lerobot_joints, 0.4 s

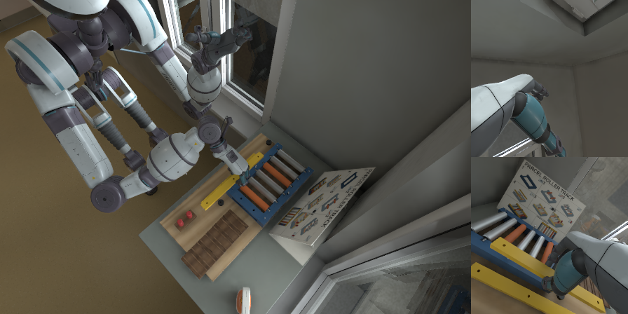R joints 77 18 -54 107 17 -102 60, 748 36 920, 4 -1 -100, 99 -11 4, 23, tips 22 36 153, 30 79 154, 5 80 155. L joints 54 5 -5 139 11 -24 114, 585 126 1449, 19 -66 73, -78 -55 -30, 119, tips 21 14 152, 30 -130 154, 6 -130 154. Torso joints 434. Base. Camera 1028 -362 1937, -29 39 -87, 78 62 2
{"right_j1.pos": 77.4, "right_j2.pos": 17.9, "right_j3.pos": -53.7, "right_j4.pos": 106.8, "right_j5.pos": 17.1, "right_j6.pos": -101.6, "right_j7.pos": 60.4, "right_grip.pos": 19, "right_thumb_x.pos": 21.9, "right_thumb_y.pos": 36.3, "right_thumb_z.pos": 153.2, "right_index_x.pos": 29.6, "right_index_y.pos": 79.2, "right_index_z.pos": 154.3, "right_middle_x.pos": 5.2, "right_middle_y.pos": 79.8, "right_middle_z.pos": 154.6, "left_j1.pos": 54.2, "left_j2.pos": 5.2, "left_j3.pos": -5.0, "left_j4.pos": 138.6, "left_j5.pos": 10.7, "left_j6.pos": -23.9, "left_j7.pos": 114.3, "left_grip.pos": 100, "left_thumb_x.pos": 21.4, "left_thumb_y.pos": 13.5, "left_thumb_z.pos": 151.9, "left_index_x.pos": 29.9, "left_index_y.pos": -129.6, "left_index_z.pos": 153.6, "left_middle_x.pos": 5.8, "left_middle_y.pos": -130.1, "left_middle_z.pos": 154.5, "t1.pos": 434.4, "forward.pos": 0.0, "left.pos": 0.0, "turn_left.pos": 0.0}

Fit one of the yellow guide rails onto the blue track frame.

{"right_j1.pos": 83.2, "right_j2.pos": 10.4, "right_j3.pos": -54.4, "right_j4.pos": 89.2, "right_j5.pos": 16.4, "right_j6.pos": -93.5, "right_j7.pos": 57.5, "right_grip.pos": 7, "right_thumb_x.pos": 23.6, "right_thumb_y.pos": 56.2, "right_thumb_z.pos": 147.5, "right_index_x.pos": 30.0, "right_index_y.pos": 66.7, "right_index_z.pos": 150.7, "right_middle_x.pos": 5.7, "right_middle_y.pos": 72.5, "right_middle_z.pos": 151.9, "left_j1.pos": 54.2, "left_j2.pos": 5.3, "left_j3.pos": -5.0, "left_j4.pos": 138.6, "left_j5.pos": 10.8, "left_j6.pos": -23.8, "left_j7.pos": 114.3, "left_grip.pos": 100, "left_thumb_x.pos": 21.3, "left_thumb_y.pos": 13.5, "left_thumb_z.pos": 151.9, "left_index_x.pos": 29.9, "left_index_y.pos": -129.5, "left_index_z.pos": 153.6, "left_middle_x.pos": 5.8, "left_middle_y.pos": -130.0, "left_middle_z.pos": 154.5, "t1.pos": 434.5, "forward.pos": 0.0, "left.pos": 0.1, "turn_left.pos": 0.0}
